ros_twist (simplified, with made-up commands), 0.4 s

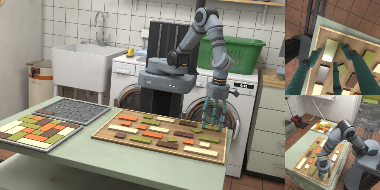R 365 361 36, 0 0 -100, 47 88 0, 71. Camera 1891 456 573, -92 -27 -27, -31 95 9

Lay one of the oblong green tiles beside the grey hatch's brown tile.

twist: {linear: {x: -0.001, y: -0.001, z: -0.017}, angular: {x: 0.00, y: 0.00, z: 0.00}}
gripper: {position: 0.030}
